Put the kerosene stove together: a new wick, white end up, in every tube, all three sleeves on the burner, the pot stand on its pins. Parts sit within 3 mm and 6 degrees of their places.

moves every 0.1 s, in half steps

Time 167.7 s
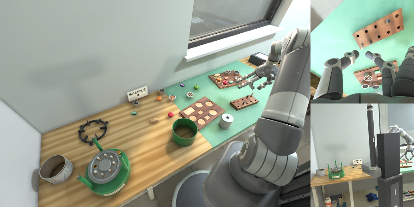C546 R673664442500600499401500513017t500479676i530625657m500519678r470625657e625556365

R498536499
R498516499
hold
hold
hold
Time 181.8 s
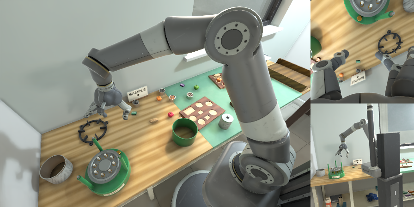C546 R451630358495600500401495511079t500448676i530624657m500550678r470624657e545531330

R571500582501494498500
R576500577501494498500
R578500572499492497500
R581500566499492497500
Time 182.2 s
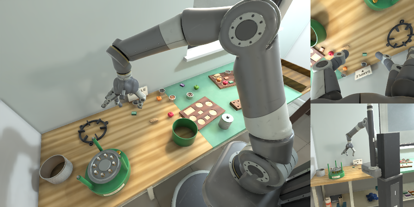C546 R468630375496600500400496505079t500448676i530624657m500550678r470624657e554528333

R585500564501494498500
R589498559501494498500
R594500553501494498500
R594500548499494497500
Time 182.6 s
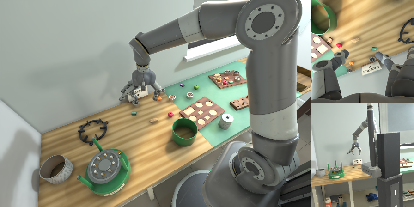C546 R487630389496600500400496500079t500448676i530624657m500550678r470624657e563525332

R598500541499494497500
R600500536501494498500
R601500530501494498500
R604500524499492497500
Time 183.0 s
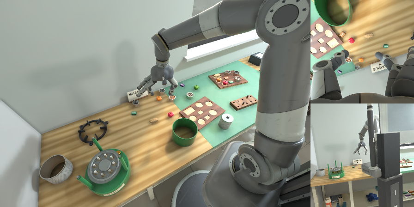C546 R509630397497600500400497495079t500448676i530624657m500550678r470624657e572522329

R605500518499492497500
R605498513501494498500
R606498507501494498500
R606500501499494497500
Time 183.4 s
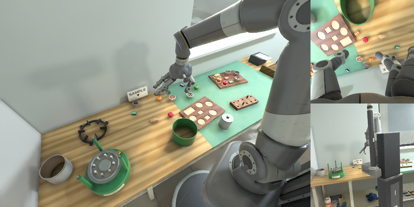C546 R533630400498600500401498489079t500448676i530624657m500550678r470624657e579518322

R607502495499494497500
R606500492499494497500
R605500487499494497500
R605502482499492497500
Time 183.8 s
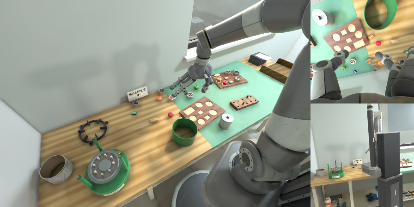C546 R553630398498600500401498485079t500448676i530624657m500550678r470624657e583516314

R604506478500494496500
R604510475499496497500
R600516473501496498500
R599522471501496498500
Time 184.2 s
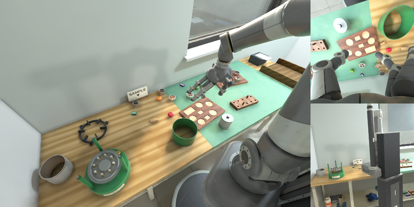C546 R579633393499600500402499479079t500448676i530624657m500550678r470624657e586515307

R595532466
R589544468499498497500
R578560472
R567572473
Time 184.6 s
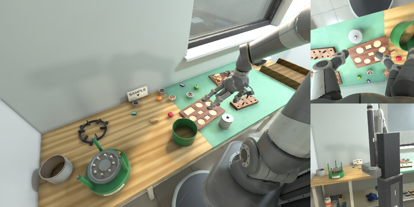C546 R599643386500600500403500478079t500448676i530624657m500550678r470624657e588515307

R548578479
R529576487
R512558495
R504532497
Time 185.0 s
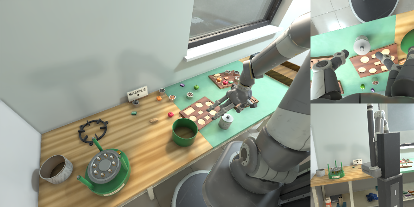C546 R606657382500600499403500478079t500448676i530624657m500550678r470624657e591517317

R501514498
hold
hold
Re507500499
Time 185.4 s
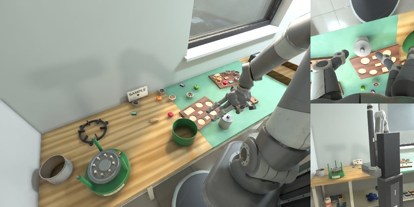C546 R606660382500600500403500478079t500448676i530624657m500550678r470624657e591517318

R500500500
hold
hold
hold
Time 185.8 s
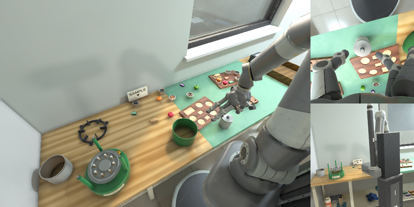C546 R606660382500600500403500478079t500448676i530624657m500550678r470624657e592517318

R500510500
R500522500
R498530499
R500532500
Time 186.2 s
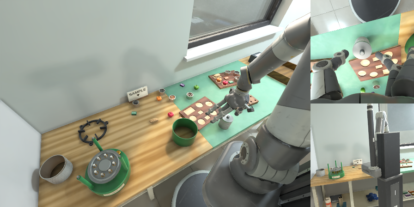C546 R606665382500600500402500478079t500448676i530624657m500550678r470624657e593518322

R500534500
R500534500
R500528500
R500520500
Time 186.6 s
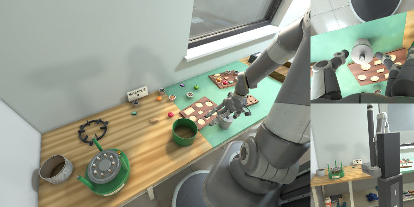C546 R606672382500600500402500478079t500448676i530624657m500550678r470624657e595520328

R500510500
hold
hold
Rt500504500m500496500
Rt500505500m500495500
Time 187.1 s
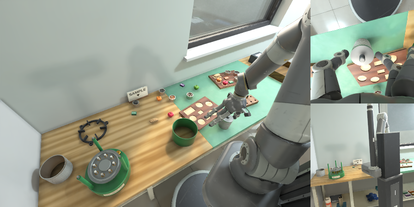C546 R606673382500600500403500478076t500449676i530624657m500548678r470624657e595521329

Rt500505500m500495500
Rt500505500m500495500
Rt500505500m500495500
Rt500505500m500495500
